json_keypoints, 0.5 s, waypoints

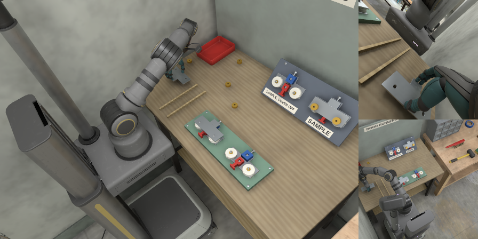R 410 209 41, 0 0 -100, -100 6 0, 51, tips 12 8 105, 18 70 105, 3 73 105. Base. Camera -17 -661 891, 25 59 -77, 80 -57 -17
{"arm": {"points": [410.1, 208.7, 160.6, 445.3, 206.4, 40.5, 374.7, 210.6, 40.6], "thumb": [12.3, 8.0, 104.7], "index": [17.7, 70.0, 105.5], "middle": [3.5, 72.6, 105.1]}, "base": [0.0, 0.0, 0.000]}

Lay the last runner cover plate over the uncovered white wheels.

{"arm": {"points": [400.3, 129.4, 203.6, 424.1, 115.1, 83.6, 376.4, 143.8, 83.6], "thumb": [14.4, 38.0, 98.7], "index": [17.6, 53.5, 103.4], "middle": [3.3, 61.7, 103.2]}, "base": [0.1, 0.0, 0.000]}
